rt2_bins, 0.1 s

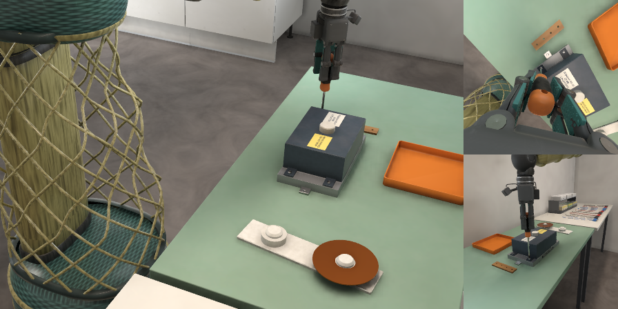R 736 93 1011, 0 1 -100, 60 -80 -1, 31. Camera 1088 -1362 1701, -32 78 -54, 92 40 3

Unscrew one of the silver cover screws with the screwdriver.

0 128 128 128 128 128 89 207
